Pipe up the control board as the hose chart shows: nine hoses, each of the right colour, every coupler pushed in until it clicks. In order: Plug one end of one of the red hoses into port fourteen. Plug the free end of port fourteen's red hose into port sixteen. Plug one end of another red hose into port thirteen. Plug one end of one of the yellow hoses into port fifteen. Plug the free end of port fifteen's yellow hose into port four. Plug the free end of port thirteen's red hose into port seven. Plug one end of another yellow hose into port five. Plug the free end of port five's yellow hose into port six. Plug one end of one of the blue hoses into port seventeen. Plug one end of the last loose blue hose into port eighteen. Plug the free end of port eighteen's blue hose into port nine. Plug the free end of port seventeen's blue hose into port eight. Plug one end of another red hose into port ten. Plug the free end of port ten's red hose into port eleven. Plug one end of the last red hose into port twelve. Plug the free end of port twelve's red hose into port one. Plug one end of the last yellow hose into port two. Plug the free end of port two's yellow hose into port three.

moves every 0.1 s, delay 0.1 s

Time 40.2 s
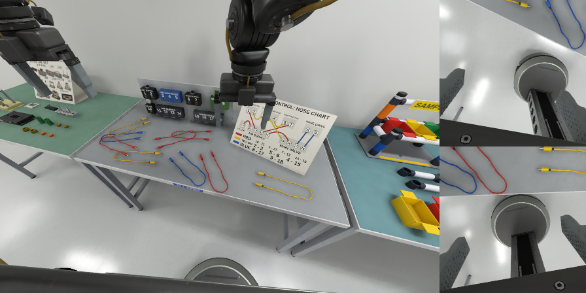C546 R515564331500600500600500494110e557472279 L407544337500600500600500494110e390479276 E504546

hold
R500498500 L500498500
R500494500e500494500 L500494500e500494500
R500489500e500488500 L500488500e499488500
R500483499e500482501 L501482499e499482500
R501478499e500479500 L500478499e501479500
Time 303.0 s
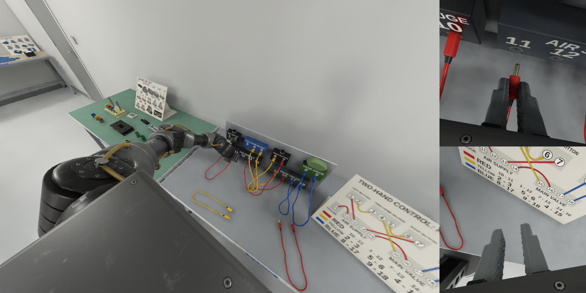C546 R648620262505597525598499482020e649545185 L523691406529586541582500443011e451600357 E539546

L501497508502500499500
L502498508
L502500506
L503501505
L503501505
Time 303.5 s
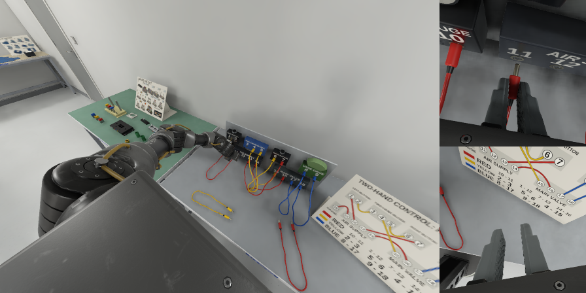C546 R648620262505597524598499482020e649545185 L524690409529586543582500443011e452600357 E539546

L504500505
L504500505
L503499504
hold
hold
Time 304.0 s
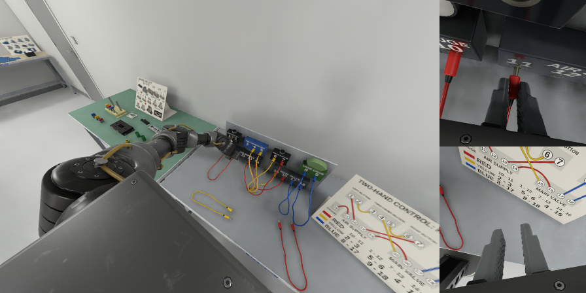C546 R648620262505597525598499482020e649545185 L525690411529586543582500443011e455600358 E539546

hold
L504500506501500499500
L507500510
L509500512501500499500
L509500512502499499500
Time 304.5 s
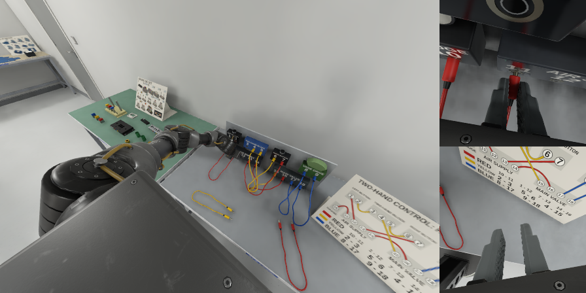C546 R648620262505597525598499482020e649545186 L527690413529586543582500443011e457600358 E539546

L509501512
L506500508502500498500
L502500503501500498500
L499499499500500499500
L499499497
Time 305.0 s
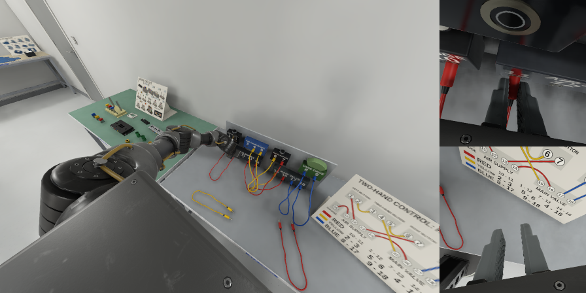C546 R648620262505597525598499482020e649545185 L527690414530585543582500443011e458600357 E539546

L499499497500500500500
L499499498
R500499499
hold
R499500501 L498499498500500500510
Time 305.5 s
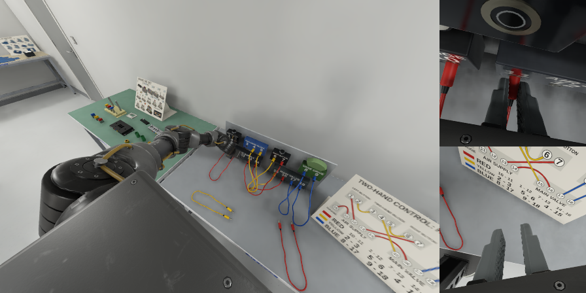C546 R648620262505597524598499482020e648545185 L527690413529585543583500444011e457600357 E539546

L498499498500500500508
hold
R500499498
L500500499
hold
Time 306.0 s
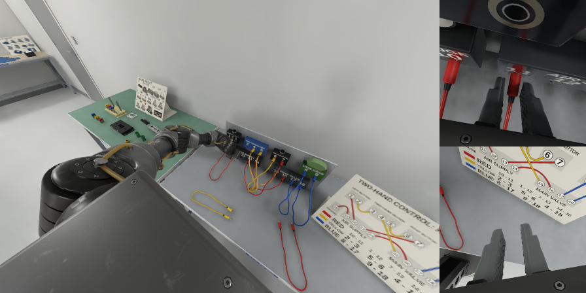C546 R648620262505597525598499482020e649545186 L526690413529585543583500444019e457600357 E539546

R500500500 L500496498
L497487494e489490505
L495479486500500500512
L492475478
L491476468
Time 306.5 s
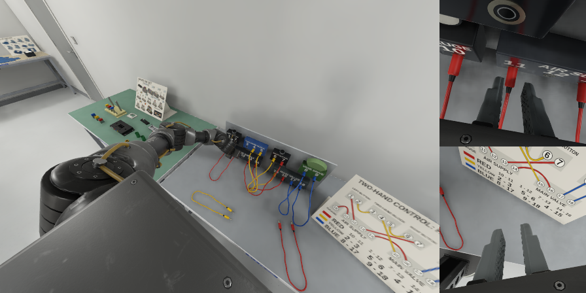C546 R648620262505597524598499482020e648545185 L525685409529585543583500444029e452598358 E539546

R500500500 L490479458501499499500
L490485450
L491490445501499499500e480501497
L492495444501498499500
L492499443
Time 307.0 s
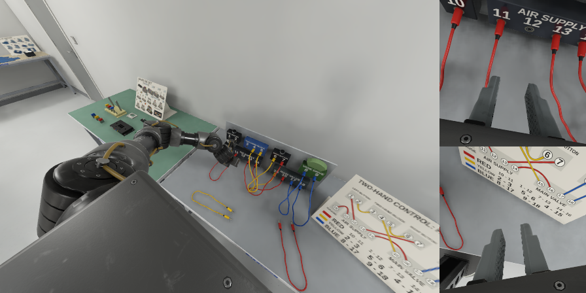C546 R648620262505597524598499482020e649545185 L520676385530584545584500445031e438596358 E539546

L494502442500498500500
L497503443501499500500
L502504442501499499500e512521489
L507504442501498499500e523529484
L512504448501498500500e528544473
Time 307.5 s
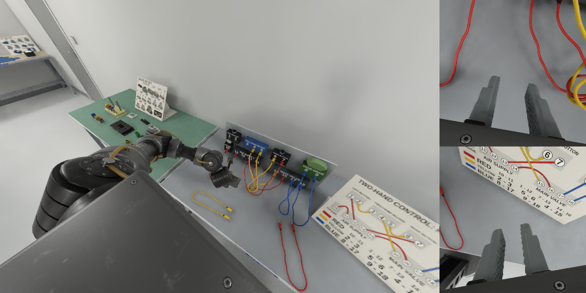C546 R648620262505597524598499482020e649545185 L519677356530583548585500447031e438603354 E539546

L516503457501499500500e525559453
L518503463501499500500e517569433
L520504465501498500500e513563426
L525505461502497500500e518544440
L534504459e528522465
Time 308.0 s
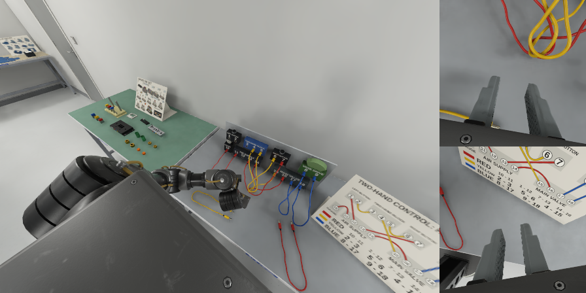C546 R648620262505597524598499482020e649545185 L528678334529582549586500449031e448631329 E539546

L541503461502498500500e540509482
L546503465e549502488
L547504468501499499500e553498489
L548505469501499499500
L547506469501498499500
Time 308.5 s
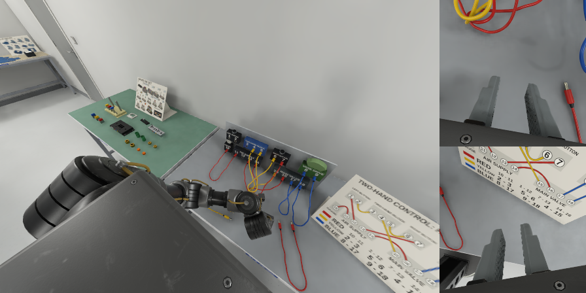C546 R648620262505597524598499482020e648545185 L550680316528580553588501452031e469637316 E539546

L545508471
L541511475501499499500
L534516481
L524520488
L513517495
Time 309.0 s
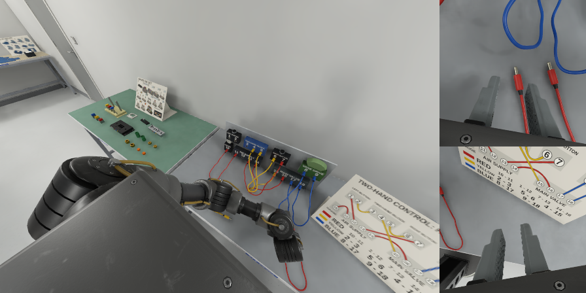C546 R648620262505597525598499482020e648545185 L571686303528579555589501454031e497628313 E539546

L505508498
hold
hold
hold
L501509505500499500500
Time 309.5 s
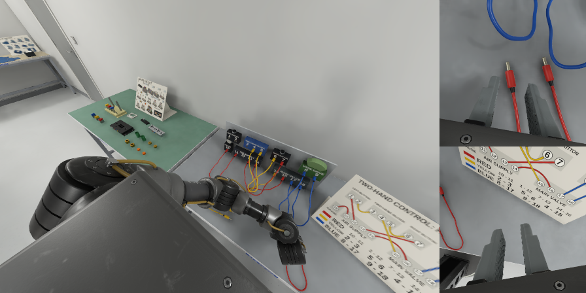C546 R648620262505597525598499482020e649545185 L574690302528579555589500454031e503625313 E539546

L503517509500498500500
L504520510500498499500
L503519507
L502517505
L501513503
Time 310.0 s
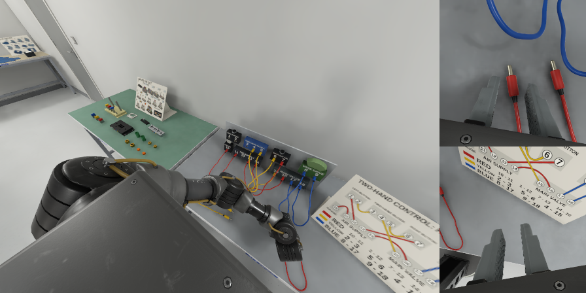C546 R648620262505597524598499482020e648545185 L575698306527579556590500456031e506622314 E539546

L500508501
L500504500
hold
L500501501
L500501501500500500468
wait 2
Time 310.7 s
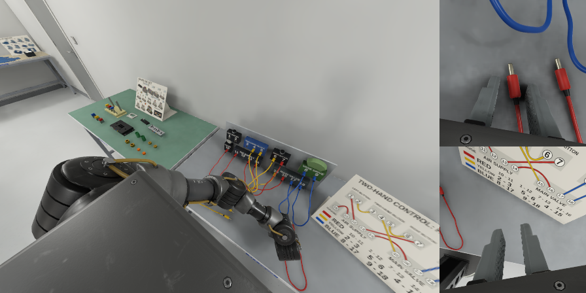C546 R648620262505597525598499482020e649545185 L575701307527579555590500456031e508621313 E539546

hold
hold
hold
hold
hold
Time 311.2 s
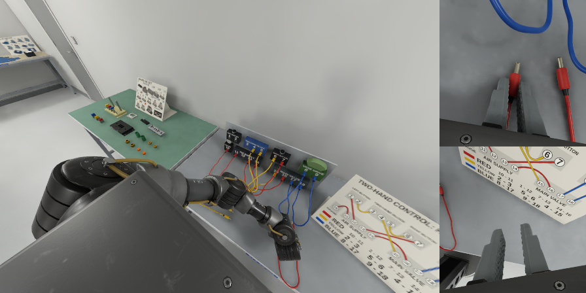C546 R648620262505597525598499482020e649545185 L575701307527579556590500456011e507621313 E539546

L494497506
L487492512
L480487519
L476483522
L471478526499500499500
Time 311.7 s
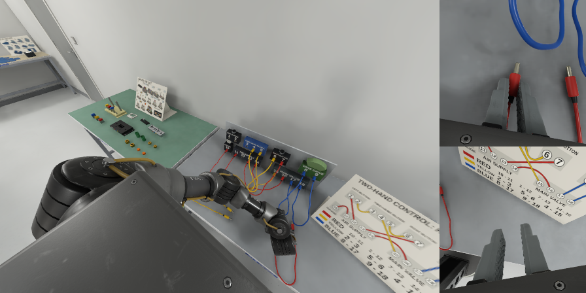C546 R648620262505597525598499482020e648545185 L570698311527579555590500456011e501622319 E539546

L467474529499500498500
L464471530498501496500
L463469530498502494500
L463468529497502493500
L463467528497502493500
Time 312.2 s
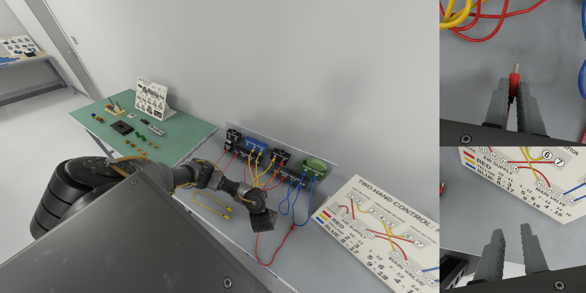C546 R648620262505597525598499482020e648545185 L554685325533579552589493455011e477623335 E539546

L463465526496502493500
L463464524496502493500
L463463523496502492500e445470526
L463462523496502492500e444458531
L464463524495503492500e436454523
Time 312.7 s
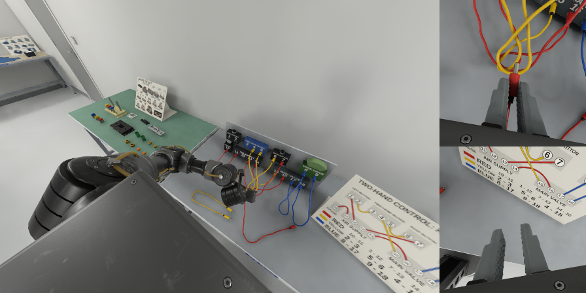C546 R648620262505597525598499482020e649545185 L535667338545577546585479452011e448614347 E539546

L464465525494503491500
L465467529493503490500
L468471534493504489500
L474483542494504488500
L481497548494504489500
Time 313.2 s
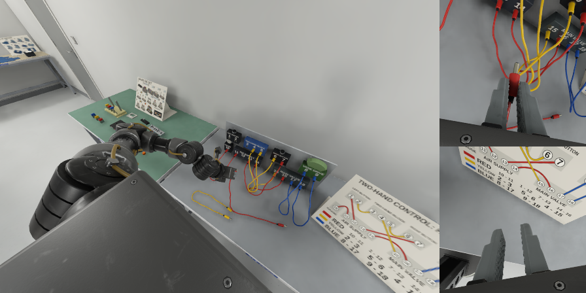C546 R648620262505597525598499482020e649545185 L517650352558573535578461452011e413592352 E539546

L492513550496502493500
L501526549498501497500
L509536545500500499500
L513539542
L518542537e532525505
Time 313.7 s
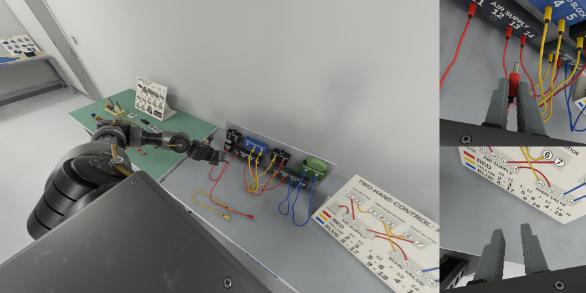C546 R648620262505597525598499482020e649545185 L513657376567568528571450451011e407589349 E539546

L521541534
L524541530
L525541525
L525537520
L523532515
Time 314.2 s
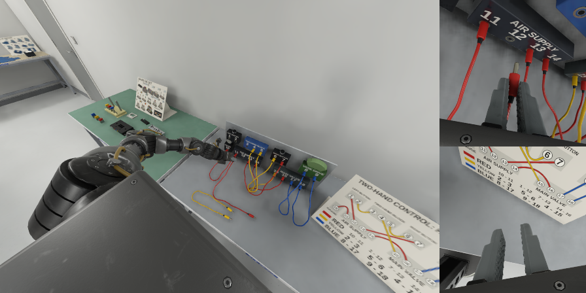C546 R648620262505597524598499482020e649545185 L524679393568568528571450451011e425603351 E539546

L519524510
L516519506
L509510503
L503504501
hold
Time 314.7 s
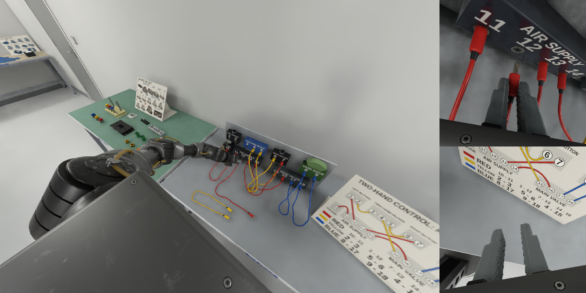C546 R648620262505597524598499482020e648545185 L533690399567568529571450451011e441610350 E539546

hold
hold
L501499503
L502498507
L503498508
L503500506
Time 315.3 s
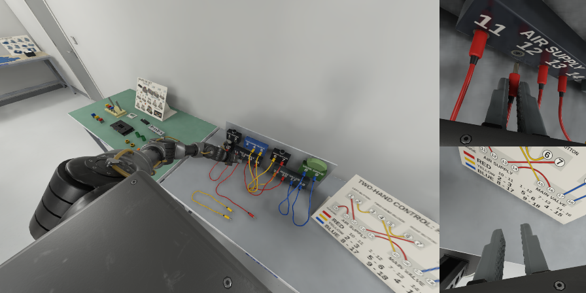C546 R648620262505597525598499482020e649545185 L533690400567568529572450451011e442610350 E539546

L503501505
L503501505
L504500505
L504500505
L503500505
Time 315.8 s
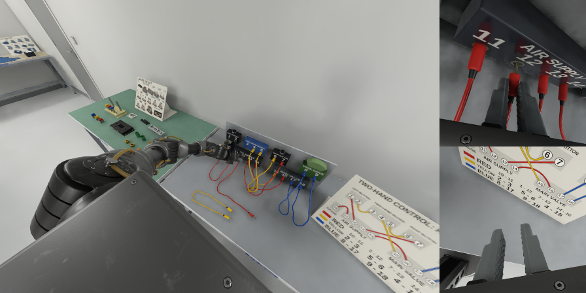C546 R648620262505597525598499482020e649545185 L535690403567568528571450451011e445610351 E539546

hold
hold
L504501506501499499500
L507501510
L508501512
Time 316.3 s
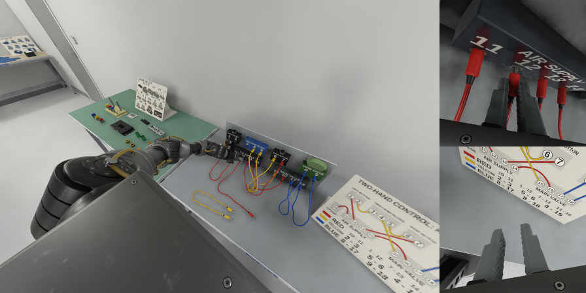C546 R648620262505597525598499482020e649545186 L536690405568568529571449451011e447610351 E539546

L508500513502499500500
L508500513
L507500512
L503499507
L500499503500499499500
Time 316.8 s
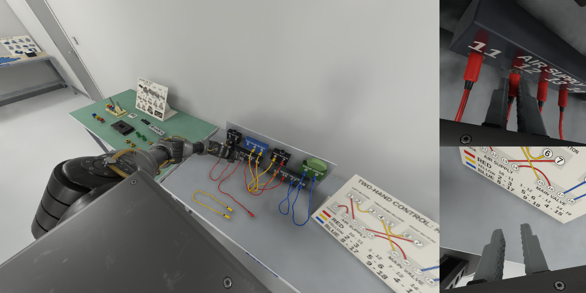C546 R648620262505597525598499482020e649545187 L537691406567568528571450450011e451610352 E539546

L500499502500499499500e495497502
hold
L501499502
R500500501 L500499502
hold
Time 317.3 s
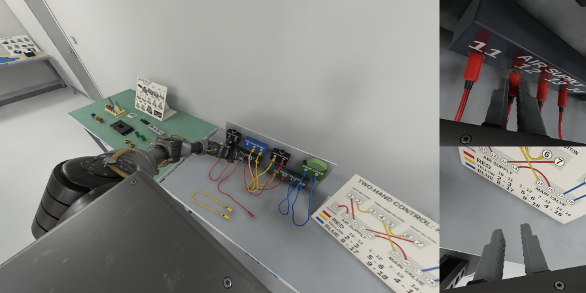C546 R648620262505597525598499482020e649545186 L536690405567568528571450451011e448609352 E539546

L502500504502498498500
L505501509505496497500
L507501511506496497500
L507500512
R502502503 L508500513500499499500
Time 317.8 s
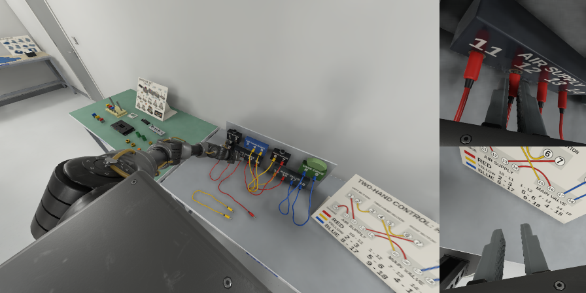C546 R648620262505597525598499482020e649545187 L538691407568565532571450450011e450611352 E539546

L507500513498500501500
L506499513498500502500
L506498513499500502500
L506498513499500501500
L505499509499500500500
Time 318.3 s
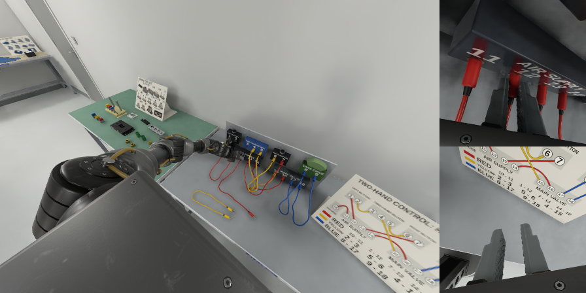C546 R648620262505597525598499482020e649545186 L537690407567570527571450451011e452609353 E539546

L503499506501499499500
L500500500503497498500
L498500498503497497500
L497499497
R499499500
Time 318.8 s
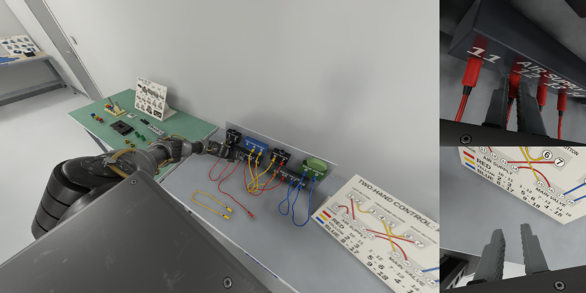C546 R648620262505597524598499482020e648545185 L537690405568568529571449451011e449609351 E539546

L497499498
hold
L497500498500500500510
L497500498500500500509
hold
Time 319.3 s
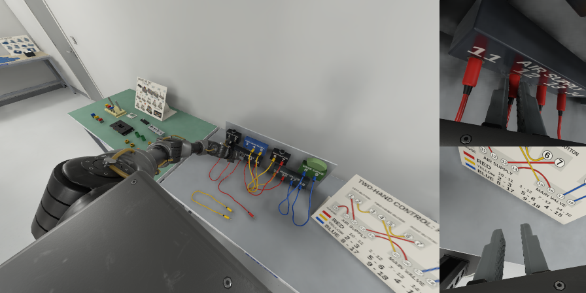C546 R648620262505597524598499482020e648545185 L537690406568567529571449451012e448609351 E539546

hold
L500498499
R501501499 L497493498
L490486497500501501500
L483481493501502501500
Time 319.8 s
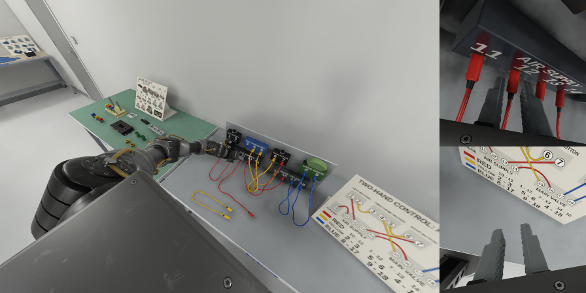C546 R648620262505597524598499482020e648545185 L535688405568568529571449451020e446609351 E539546

L481478489501505501500
L482481484501510502500
L484485480501515504500
L485490476502518504500e482481507
L487492475503519504500
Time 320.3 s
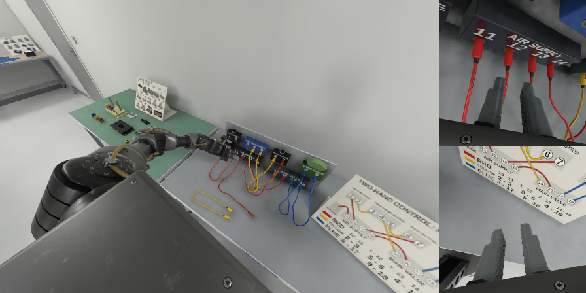C546 R648620262505597525598499482020e649545185 L526679397568570520565454439020e433602354 E539546

L488495472503519504500
L490496471503519504500
L490500469503519504500
L493501469503518504500
L494502469504518504500
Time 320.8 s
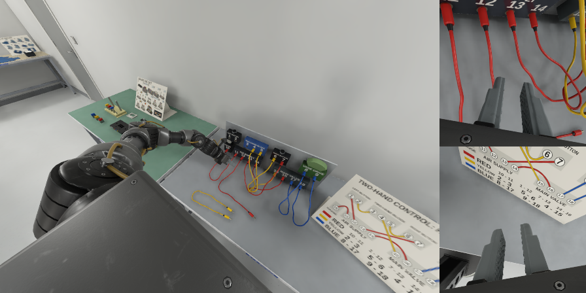C546 R648620262505597525598499482020e649545185 L521677383567574501544462418020e426595356 E539546

L496501469504518503500
L497502470504519503500
L499502470504519503500
L501502471505519502500
L503502471505518502500
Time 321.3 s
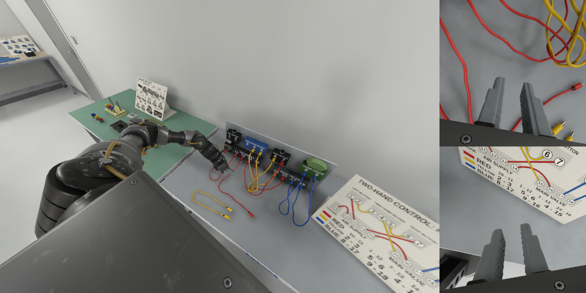C546 R648620262505597524598499482020e649545185 L519678367560579486516471406020e426593357 E539546

L505501472505518502500e512496505
L507501472505518502500
L508501472505519501500
R500500500 L509502472505518501500
L512502471505518500500
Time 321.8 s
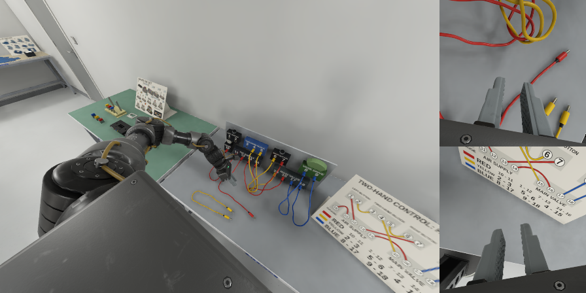C546 R648620262505597524598499482020e648545185 L522679352552582475485480403020e432592359 E539546

L514502471505518500500
L516502471505519500500
L516502472505519500500
L517503473506518499500
L516504474506518499500
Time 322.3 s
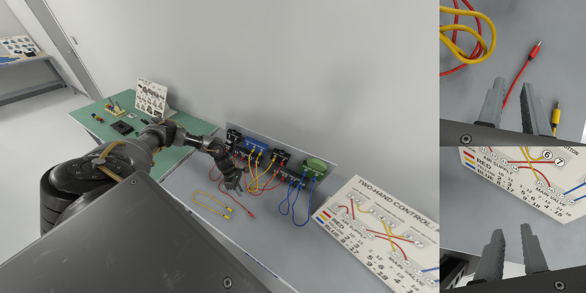C546 R648620262505597524598499482020e648545185 L530681338543584468454489412020e443594360 E539546

L515506475505518499500e529502500
L514507477505517498500e529502500
L513509480504516498500
L511511483503514498500
L509514486502509499500
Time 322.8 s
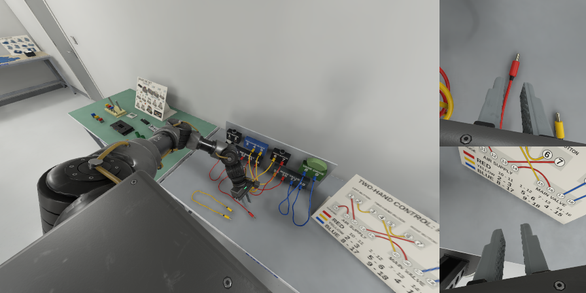C546 R648620262505597524598499482020e648545185 L537684326535586463429498429020e457596360 E539546

L507518488501504499500
L504513492
L501505497
hold
hold
L502508498
